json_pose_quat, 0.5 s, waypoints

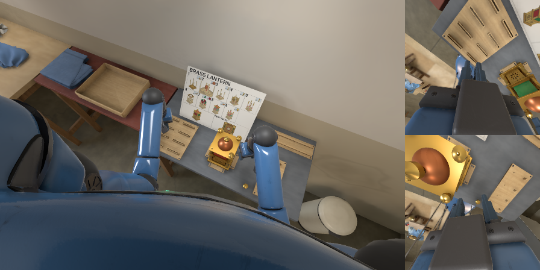R 405 -99 198, 7 5 -100, 42 -91 -2, 42. L 450 298 189, 0 0 -100, 42 -91 0, 13. Base. Camera 91 16 948, 43 12 -89, 26 -97 0
{"right": {"position": [0.405, -0.099, 0.198], "rotation": [0.017, -0.976, -0.213, -0.040], "gripper": 0.042}, "left": {"position": [0.450, 0.298, 0.189], "rotation": [0.000, 0.976, 0.216, 0.001], "gripper": 0.013}, "base": [0.000, 0.000, 0.000]}

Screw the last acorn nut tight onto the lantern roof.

{"right": {"position": [0.354, -0.126, 0.126], "rotation": [0.014, -0.870, -0.493, -0.016]}}
